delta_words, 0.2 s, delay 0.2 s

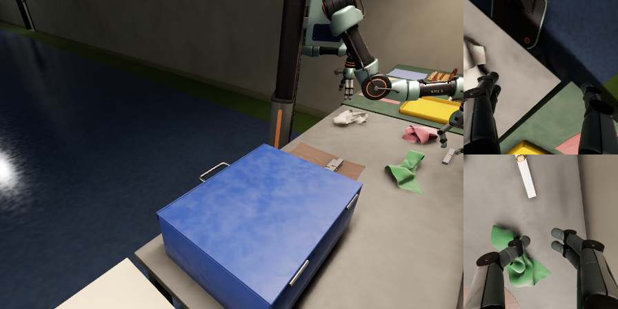R 840 527 888, 1 100 -2, 54 -3 -84, 33, tips 0 -26 145, 12 25 146, -12 25 146. L 656 540 1529, 0 100 0, 5 0 100, 126, tips 0 75 145, 12 -74 147, -12 -74 147. Base. Camera 1458, 0 54 84, 100 0 0

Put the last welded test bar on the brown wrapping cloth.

R away 1 open 1t500500500i500499500m500499500 L away 1 B500500603
